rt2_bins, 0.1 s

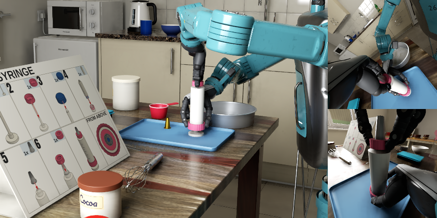R 469 38 39, -9 60 -79, 99 17 1, 30, tips 16 15 125, 17 75 125, 6 45 63. L 467 44 171, 1 0 -100, 0 100 0, 25, tips 16 -27 124, 21 -69 125, 4 -67 125. Base. Camera 332 1497 429, 16 -96 -23, -99 -16 1

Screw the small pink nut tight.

0 128 128 128 128 128 128 217 128 128 128 128 128 128 128 128 128 128 128 128 127 128 89 227 128 128 128 128 128 128 128 128 128 128 128 128
